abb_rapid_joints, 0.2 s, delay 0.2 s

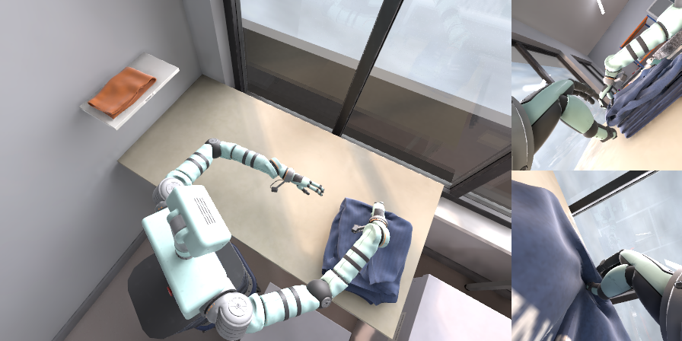R joints 72 35 -18 53 72 -54 -23, 794 -232 92, 46 -3 -89, 70 62 34, 3, tips 13 32 103, 18 47 105, 3 48 104. L joints 71 47 -57 97 67 -9 9, 607 -30 136, 38 -64 -67, -34 58 -74, 61, tips 12 -2 104, 18 -76 105, 3 -76 105. Torso joints 160. Base. Camera 205 -256 1151, 22 40 -89, 84 -55 -3
T_ROB_R: MoveAbsJ [71.7,35.0,-18.2,52.6,71.9,-54.3,-22.7], vmax, fine, tool0;
T_ROB_R: g_MoveTo 3.4;
T_ROB_R: Set_thumb [13.0,31.6,103.2];
T_ROB_R: Set_index [18.2,47.3,105.0];
T_ROB_R: Set_middle [3.5,47.9,104.2];
T_ROB_L: MoveAbsJ [71.0,46.8,-56.6,97.1,67.3,-9.2,9.1], vmax, fine, tool0;
T_ROB_L: g_MoveTo 60.6;
T_ROB_L: Set_thumb [12.3,-2.4,104.4];
T_ROB_L: Set_index [18.1,-75.5,105.0];
T_ROB_L: Set_middle [3.1,-75.7,105.1];
Set_torso [159.9];
Set_base [0.0,0.0,0.0];

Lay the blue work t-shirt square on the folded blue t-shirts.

T_ROB_R: MoveAbsJ [71.4,34.2,-16.6,51.3,74.6,-50.8,-28.5], vmax, fine, tool0;
T_ROB_R: g_MoveTo 0.0;
T_ROB_R: Set_thumb [14.3,43.6,99.0];
T_ROB_R: Set_index [17.2,37.5,100.9];
T_ROB_R: Set_middle [3.6,44.3,102.5];
T_ROB_L: g_MoveTo 61.0;
T_ROB_L: Set_thumb [12.2,-2.7,104.4];
T_ROB_L: Set_index [18.0,-75.7,105.0];
T_ROB_L: Set_middle [3.1,-75.8,105.1];
